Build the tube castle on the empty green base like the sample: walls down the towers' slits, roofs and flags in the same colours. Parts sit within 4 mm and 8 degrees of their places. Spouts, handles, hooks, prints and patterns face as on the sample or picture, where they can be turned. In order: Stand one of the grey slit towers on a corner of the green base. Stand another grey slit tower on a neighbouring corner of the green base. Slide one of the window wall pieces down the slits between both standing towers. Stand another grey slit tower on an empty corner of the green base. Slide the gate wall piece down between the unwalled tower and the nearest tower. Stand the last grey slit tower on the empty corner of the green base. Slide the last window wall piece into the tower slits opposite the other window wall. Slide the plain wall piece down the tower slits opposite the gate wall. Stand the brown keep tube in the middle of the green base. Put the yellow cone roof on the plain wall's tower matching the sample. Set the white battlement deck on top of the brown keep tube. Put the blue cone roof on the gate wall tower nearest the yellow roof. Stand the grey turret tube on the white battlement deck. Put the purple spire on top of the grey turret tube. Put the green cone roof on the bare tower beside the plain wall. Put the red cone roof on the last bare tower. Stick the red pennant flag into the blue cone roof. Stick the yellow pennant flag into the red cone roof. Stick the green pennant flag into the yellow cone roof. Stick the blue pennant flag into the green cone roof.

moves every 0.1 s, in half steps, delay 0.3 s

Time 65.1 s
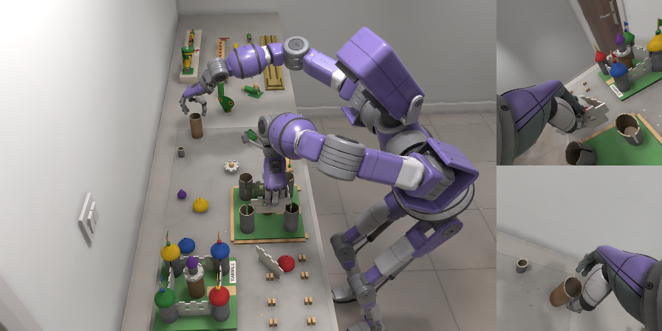C544 R441753589500600500404500528056t515511624i523582626m506582625r490541566e538695597 L511740461500600495492505600000t515461625i524448626m507447625r490459558e549670431

L500512502498498502500t502492497r500499499
L499524506497498506500
R500502500 L499532512
L499534516
L498532522
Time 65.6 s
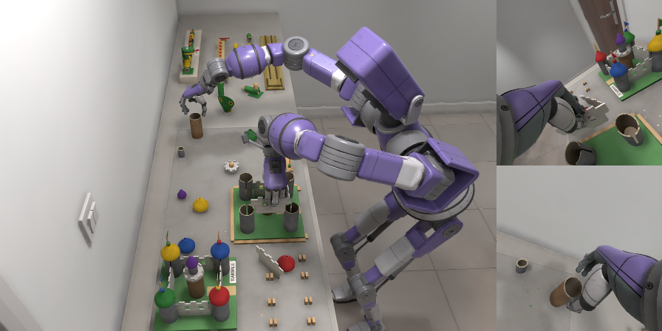C544 R441753589500600500404500529056t515511624i523582626m506582625r490541566e537695597 L511741461499600494491506599000t516461624i524448626m507447625r490458557e548671432

L500526524
L500516518
L499512510500498500500
L500514502
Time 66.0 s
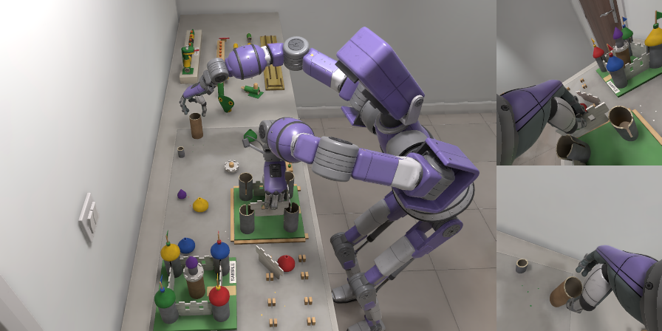C544 R441753589500600500404500529056t515511624i523582626m506582625r490541566e537695597 L510748465498600494491506599000t516461624i524448626m507447625r490458557e545675436

L500520498
L500520498
L500518498
L500510500
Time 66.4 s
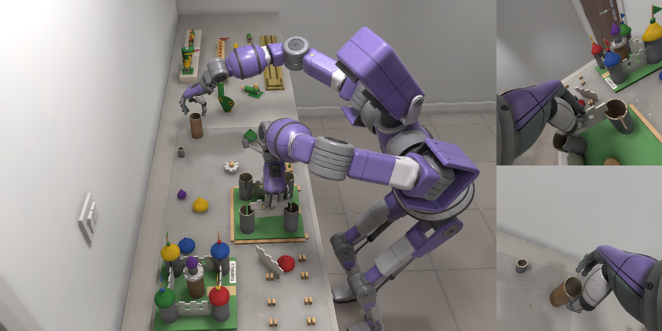C544 R441753589500600500404500529056t515511624i523582626m506582625r490541566e537695597 L510751466498600494490506599000t516461624i524448626m507447625r490458557e544677437

hold
hold
L500508500t502491498i498505498
L500514500t502486495i498508496m499506497
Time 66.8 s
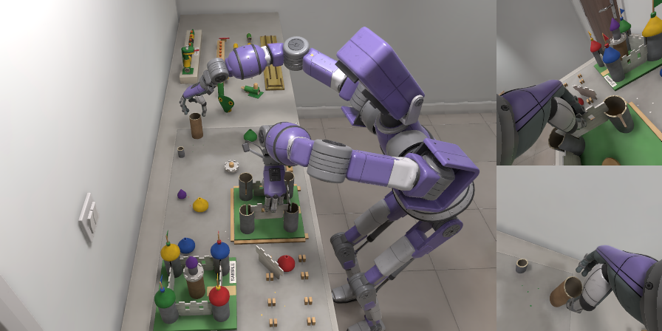C544 R441753589500600500404500529056t515511624i523582626m506582625r490541566e537695597 L510754466498600494490506599000t516461624i524448626m507447625r490458557e544678437

L500522500t502484495m499507497
L500524500500502500500i498508497r500499499e496510502
L500524498e495508506
L502522498
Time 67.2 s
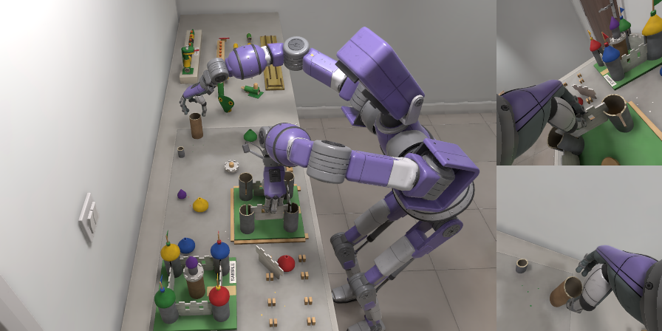C544 R441753589500600500404500529056t515511624i523582626m506582625r490541566e537695597 L510756466498600494490506599000t516461624i524448625m506447625r490458557e543679437

L504520500
L506516501
L508518501500502500500
L508524499
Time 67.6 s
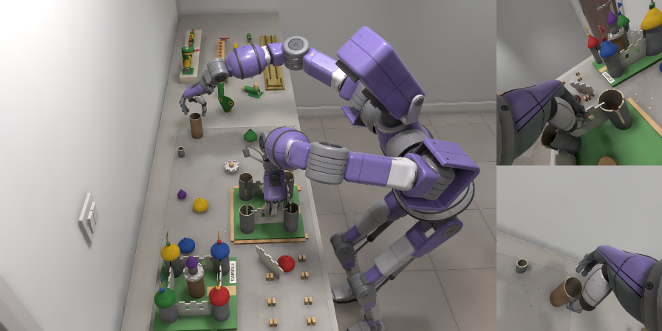C544 R441753589500600500404500529056t515511624i523582626m506582625r490541566e537695597 L510760466498600494491506599000t516461625i524448626m506447625r490457556e542681438

L506528499
L504528500
L502518500
hold
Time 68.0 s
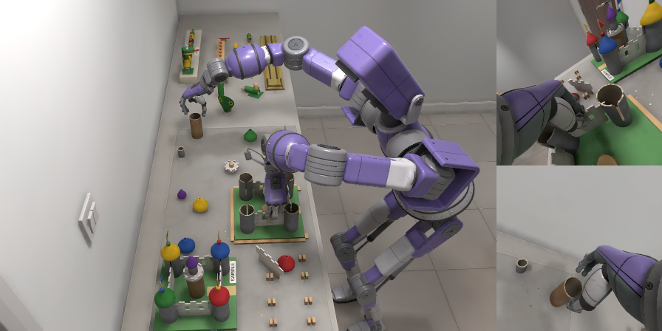C544 R441753589500600500404500529056t515511624i523582626m506582625r490541566e537695597 L511764466497600494492506599000t516461625i524448626m506447625r490457556e542683438

L498502500
L494500499
L494500499
L494500499
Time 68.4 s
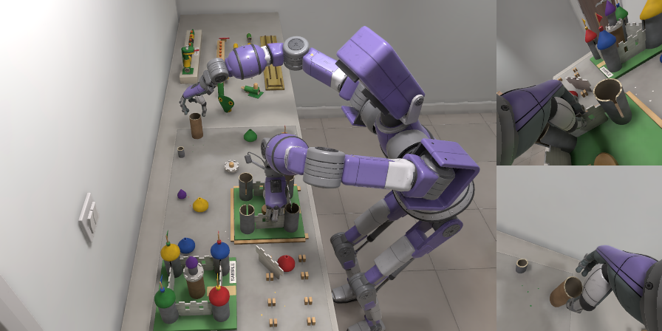C544 R441753589500600500404500529056t515511624i523582626m506582625r490541566e537695597 L511766466497600494492506599000t516461625i524448626m506447625r490457556e541684438

hold
hold
hold
Lt501492497i499504498m500504498
